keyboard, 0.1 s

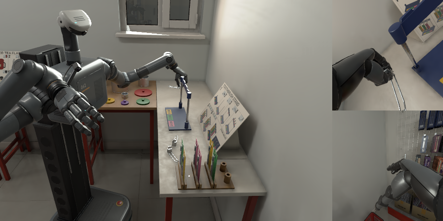R -181 331 561, 75 65 -11, 21 -39 -90, 96, tips 17 -13 122, 29 106 123, 6 107 125, -18 107 121. L 125 618 1566, -2 100 0, -100 -2 7, 6, tips 16 -35 123, 24 -57 125, 6 -58 124, -13 -42 57. Base. Camera 772, 1 47 88, 100 -3 0

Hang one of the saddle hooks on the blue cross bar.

L> a4 r21 s6 q1 x6
